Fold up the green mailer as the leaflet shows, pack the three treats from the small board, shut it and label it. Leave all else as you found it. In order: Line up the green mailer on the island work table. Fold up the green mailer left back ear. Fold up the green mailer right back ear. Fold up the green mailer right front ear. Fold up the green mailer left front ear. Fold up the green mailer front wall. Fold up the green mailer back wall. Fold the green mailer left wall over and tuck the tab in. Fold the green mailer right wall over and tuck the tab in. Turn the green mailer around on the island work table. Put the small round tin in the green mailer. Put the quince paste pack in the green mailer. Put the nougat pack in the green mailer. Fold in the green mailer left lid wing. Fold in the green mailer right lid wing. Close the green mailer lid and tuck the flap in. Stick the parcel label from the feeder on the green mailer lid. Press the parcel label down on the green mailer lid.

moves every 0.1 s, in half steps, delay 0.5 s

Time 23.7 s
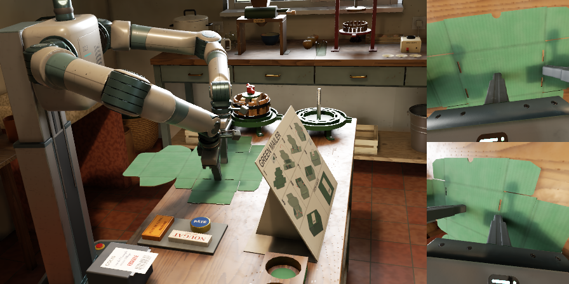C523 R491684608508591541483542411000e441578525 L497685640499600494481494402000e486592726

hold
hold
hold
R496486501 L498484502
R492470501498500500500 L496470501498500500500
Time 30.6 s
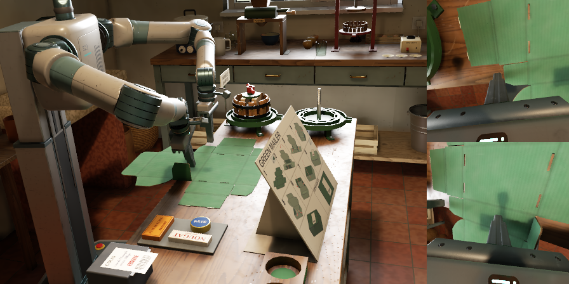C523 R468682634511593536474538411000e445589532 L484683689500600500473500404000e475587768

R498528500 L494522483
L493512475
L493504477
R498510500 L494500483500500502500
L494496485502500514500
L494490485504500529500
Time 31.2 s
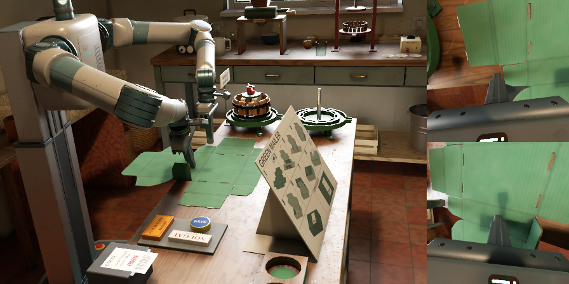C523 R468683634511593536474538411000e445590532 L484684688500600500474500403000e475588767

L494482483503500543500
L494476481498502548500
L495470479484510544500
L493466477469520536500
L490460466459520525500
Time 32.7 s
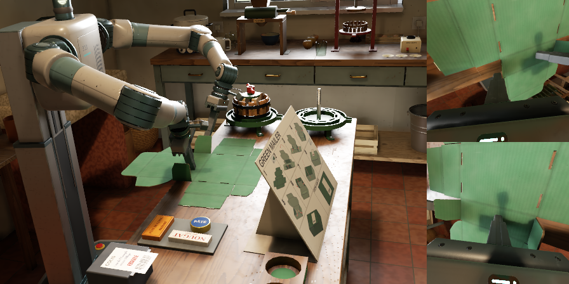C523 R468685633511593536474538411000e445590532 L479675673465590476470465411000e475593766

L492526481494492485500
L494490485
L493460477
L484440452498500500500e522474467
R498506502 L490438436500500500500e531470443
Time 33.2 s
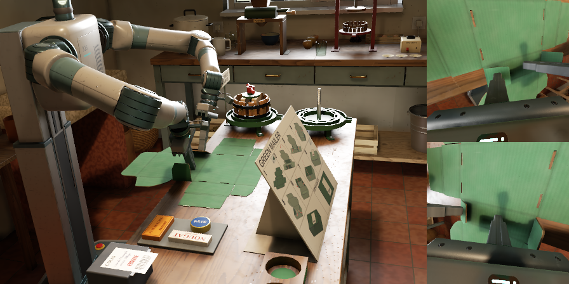C523 R468685633511593536474538411000e445590532 L475681659480591463473459413000e474599765

R495490493 L535456444508500497500e537464428
R500474482 L593476465517500496500e538460422
R540468471 L637492501523500493500
R587470469e506454499 L650500529525500493500
R627476468e518456514 L648504557525500491500
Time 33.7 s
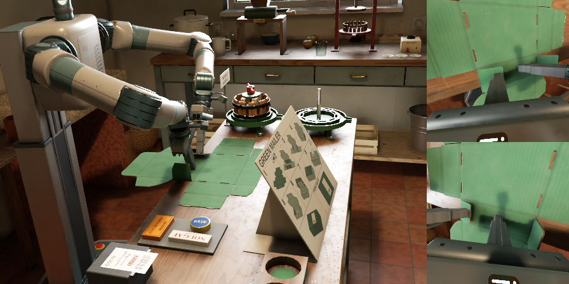C523 R468685633511593536474537411000e445590532 L474679654488591460474458413000e475599764

R641482469e525468525 L644506577525500491500
R645482470e527482530 L640506586525500491500
R645482470500502500500e528494534 L638506590527500491500
R645484468e531502540 L636510588528500489500
R639490469 L628518585526500489500
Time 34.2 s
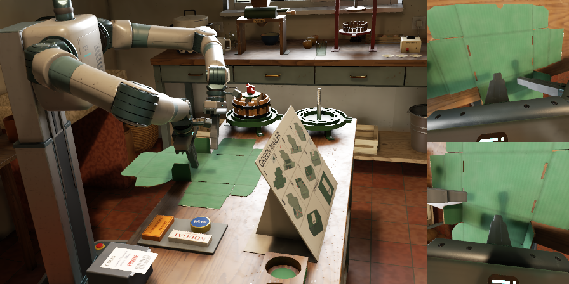C523 R473681629511593536474538411000e444586530 L491674648490595470473469409000e482591750

R606512475 L597536565523500491500
R568532486 L561548542519500492500
R531534494 L526542519
hold
hold
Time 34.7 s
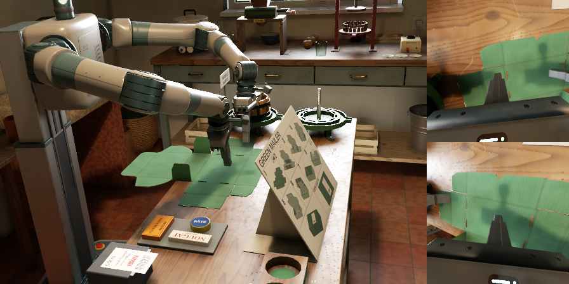C523 R503678623510593536474538411000e450581535 L521675665495599488471487405000e484586745

hold
hold
hold
R498514500 L497514496500506500500
R498526500 L495524489500512500500
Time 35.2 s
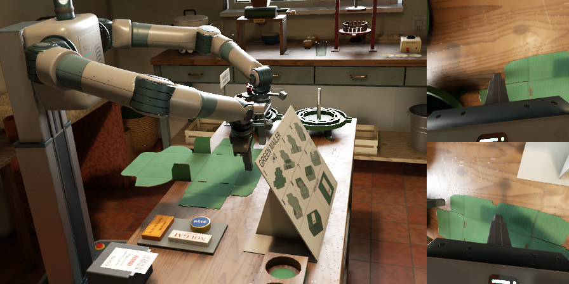C523 R518682619510593536473538411000e453586541 L535683673499600500471500404000e485589738

R498528500 L491524479500512500500
R498516502 L490512470
L491502475
L494500483498502498500
L496496485494502485500
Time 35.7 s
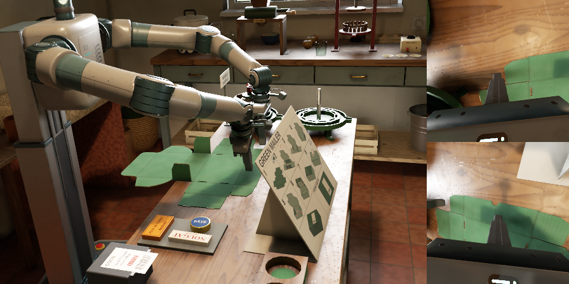C523 R518682619510593536474538411000e453586541 L535683673500600500470500405000e485589738

L496490487487502472500e496486546
L494482487481500461500
L492476485471498462500
L488470482461490471500
L487466478455484486500
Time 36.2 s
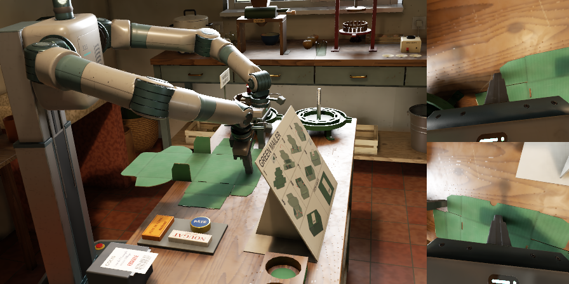C523 R518685619511593536474537411000e454588542 L534686671501600501466501406000e485591734

L484462468453482502500
L479458455454486514500
L476464438459494519500
L472474420467504520500
L473490414477510521500
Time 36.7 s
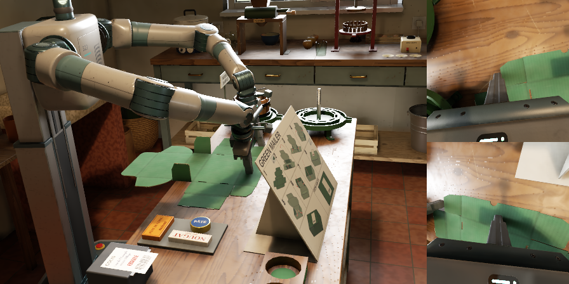C523 R518685619510593536474537411000e453588542 L534683670524596489468498405000e482589749

L476498416483516522500
L478512423491516523500
L479528429497514526500e519528414
L481538441501512526500
L486544454505512525500
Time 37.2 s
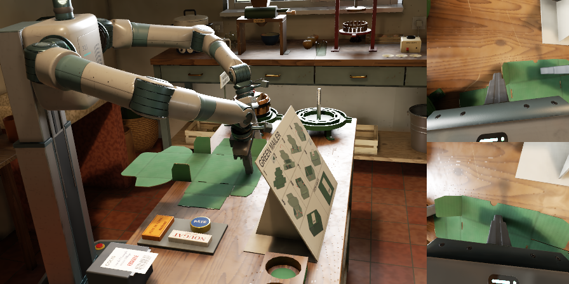C523 R518685619511593536474537411000e453588542 L531676661520591464477468408000e479592758

L490538470503510521500
L492526481504508515500
L494492487
L493460479
L484440452
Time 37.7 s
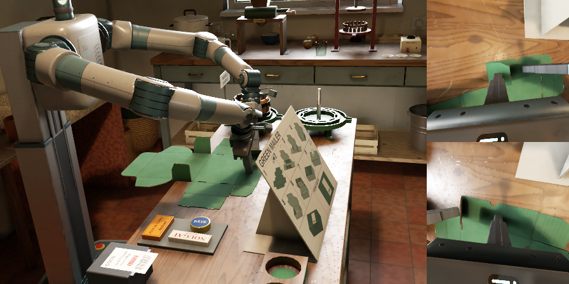C523 R518685619510593536474537411000e453588542 L526679645500590457475458413000e482597744

R496506501 L482436435e513466459
R493490493 L481460441e509476459
R489472474498500500500 L489488462502500500500
R476456432488500502500 L492512483504500501500
R465448391477500505500 L494522487504500499500
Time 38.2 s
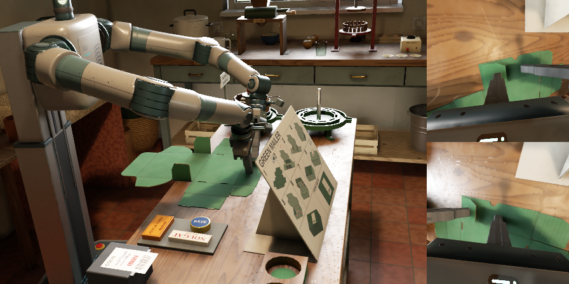C523 R518685619510593536474537411000e454588542 L525682641488591460474458413000e483600734

R455458359469500508500e472438454 L493530491504500497500
R451476345464500512500 L493532491504500497500
R452492341462500511500 L495530493504500499500
R455504347464500512500 L498524498504500499500
R464526383468500510500 L498514500
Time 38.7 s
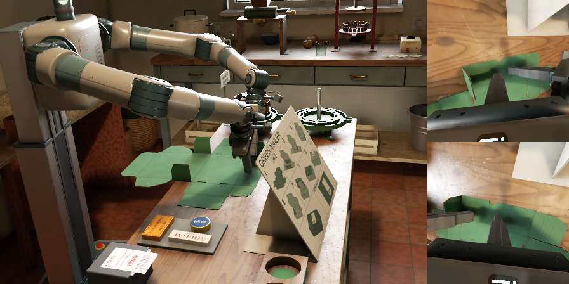C523 R518683617510593535474537411000e452585539 L522675631488591460474459413000e485595728

R475542426475500509500
R486538466
R493522489
R498506498496500499500
hold
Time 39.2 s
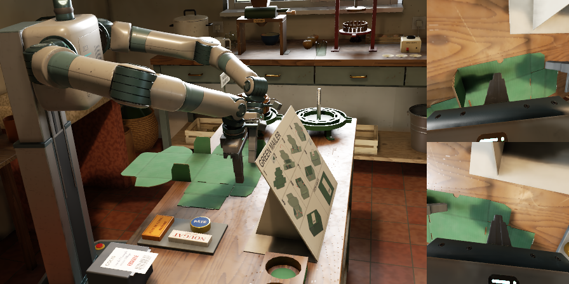C523 R508677584504599512472512405000e444574528 L521681629489593464474462411000e485598723

R498498502
hold
hold
hold
R499496504 L499498504
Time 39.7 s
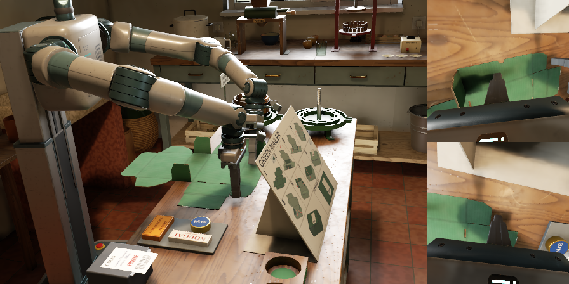C523 R505683574500600501471501404000e444576528 L521682628489593464473463411000e485598723

hold
hold
L498498504
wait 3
R502512502500492500500 L498512502
R503524504500486500500 L498526502
